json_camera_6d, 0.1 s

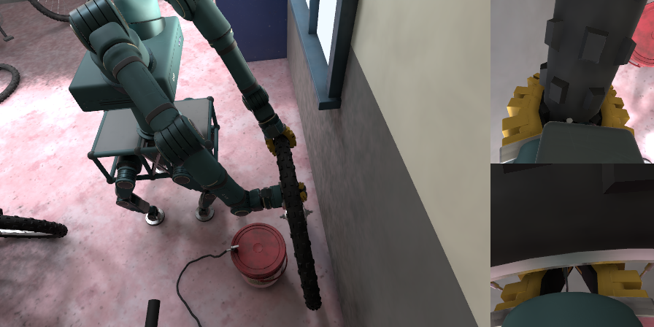R 176 87 962, 97 -19 -15, 10 89 -44, 0. L 132 -53 1064, 51 78 36, -86 45 25, 36. Camera 1388, -9 -62 -78
{"right": {"position": [0.176, 0.087, 0.962], "rotation": [-0.213, -0.412, -0.886, 0.105, 0.892, -0.440], "gripper": 0.000}, "left": {"position": [0.132, -0.053, 1.064], "rotation": [-0.028, 0.437, -0.899, -0.858, 0.452, 0.246], "gripper": 0.036}}

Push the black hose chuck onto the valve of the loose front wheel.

{"right": {"position": [0.162, 0.090, 0.963], "rotation": [-0.207, -0.410, -0.888, 0.130, 0.889, -0.440], "gripper": 0.000}, "left": {"position": [0.133, -0.054, 1.064], "rotation": [-0.025, 0.438, -0.898, -0.851, 0.462, 0.249], "gripper": 0.027}}
